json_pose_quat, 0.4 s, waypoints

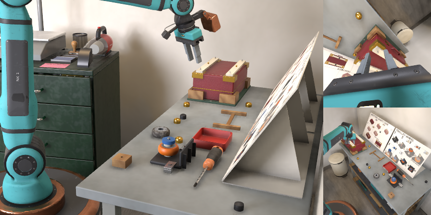R 352 572 966, 7 33 -94, -98 18 -1, 38. Camera 1404 -650 1329, -67 67 -33, 70 71 1
{"arm": {"position": [0.352, 0.572, 0.966], "rotation": [0.134, -0.633, 0.755, 0.106], "gripper": 0.038}}

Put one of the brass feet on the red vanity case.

{"arm": {"position": [0.375, 0.492, 0.900], "rotation": [0.188, -0.419, 0.884, 0.087]}}
